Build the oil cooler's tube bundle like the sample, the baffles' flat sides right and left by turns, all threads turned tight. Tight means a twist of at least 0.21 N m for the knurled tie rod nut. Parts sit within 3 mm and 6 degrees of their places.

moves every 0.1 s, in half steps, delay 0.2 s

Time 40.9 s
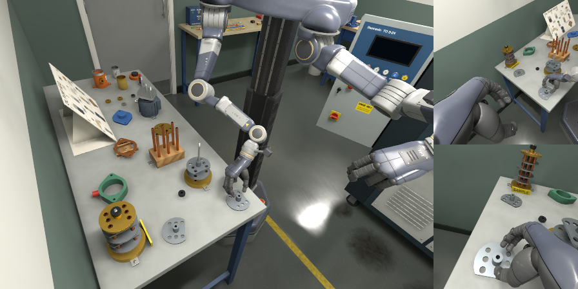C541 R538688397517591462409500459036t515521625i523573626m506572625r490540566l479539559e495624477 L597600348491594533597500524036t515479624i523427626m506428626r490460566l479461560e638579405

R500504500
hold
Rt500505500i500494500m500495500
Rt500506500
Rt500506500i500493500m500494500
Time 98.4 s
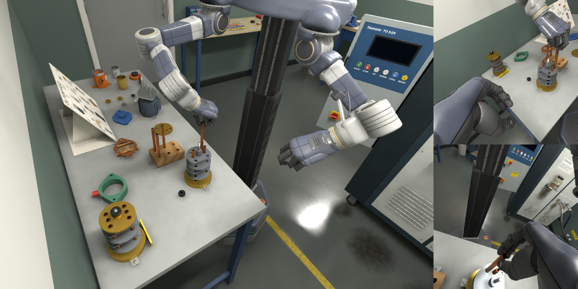C541 R499631429493598519591499540004t515536624i523554626m506556625r490541559l478540554e447579474 L563616373491594533597501524016t515468624i524438626m507437625r490460566l479461559e635602415

R500564504e512526496
R500556504t501505499
R501544502t501506499
R499534503t501505499i500497499
R499518503t500502500i500499500m500499500
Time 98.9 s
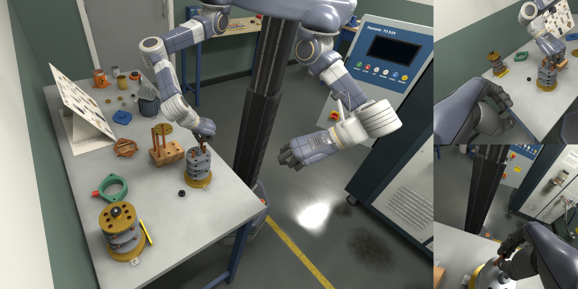C541 R498651429493598519591499541004t515536624i523554626m506556625r490541559l478540554e450587474 L563616373491594533597501524016t515468624i524438626m507437625r490460566l479461559e635602415

R499506503t500499500i500501500m500501500
Rt500498500i500502500m500502500
Rt500497500i500504500m500504500
Rt500496500i500505500m500505500
Ri499507500r500500502l500500502
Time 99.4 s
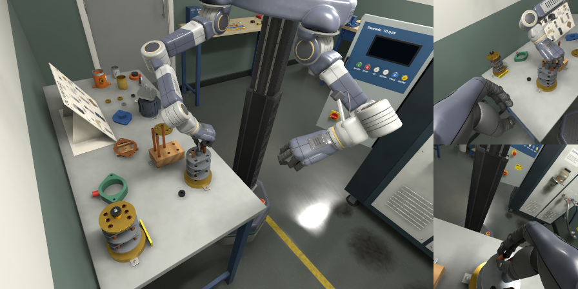C541 R498656429493598519591499541007t515534625i524555626m506557625r490541559l478540554e451589474 L563616373491594533597501524016t515468624i524438626m507437625r490460566l479461559e635602415

Rt500499500i500504500r500498503l500499504
Rr500498503
Rr500499503l501499503
Rl501500502
R501490502r500500502 L493500508t500502500i500499500m499499501
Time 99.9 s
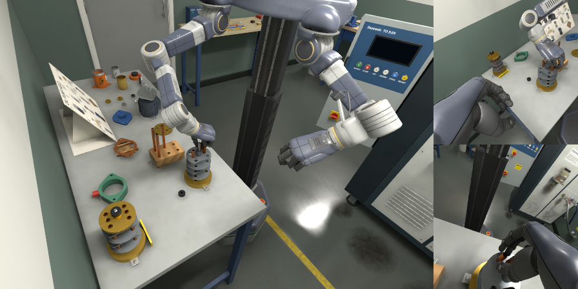C541 R498656429493598519591499541016t514531625i524562626m506562625r490540562l478539557e451589474 L563616373491594533597501524016t515468624i524438626m507437625r490460566l479461559e635602415

R499466498 L470504520
R492444502502506499500r500501502 L446510534499502498500m500499500
R468440516503518496500e464474531 L422516546497504499500
R445446532503530496500 L409520555497504499500
R430458544503536496500 L404520558497504499500e466514481
